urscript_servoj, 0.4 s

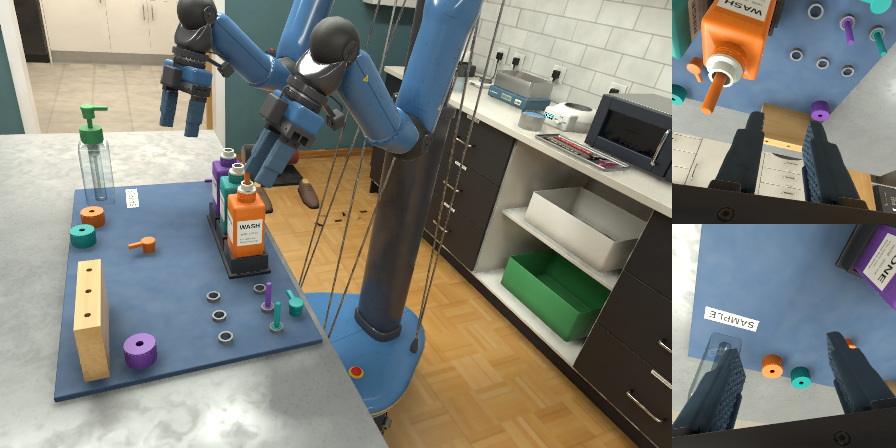R joints -20 18 107 0 -111 0, 536 -50 193, 24 9 -97, -34 94 0, 68. L joints 13 7 127 9 -104 -12, 518 283 227, 50 -4 -87, 6 100 -1, 34. Torso joints 782. Base. Camera 830 881 532, -54 -68 -50, -82 57 12
servoj([-0.3497, 0.3208, 1.8755, -0.0012, -1.9413, 0.0032]) # right
rq_move(70) # right
servoj([0.2268, 0.1173, 2.2098, 0.1535, -1.8227, -0.2134]) # left
rq_move(164) # left
set_torso([0.782])
set_base([0.000, 0.000, 0.0000])

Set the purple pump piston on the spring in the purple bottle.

servoj([-0.3500, 0.3214, 1.8742, -0.0016, -1.9411, 0.0033]) # right
servoj([0.3260, 0.0434, 1.9503, 0.1032, -1.5072, -0.2058]) # left
set_base([0.000, 0.000, -0.0001])
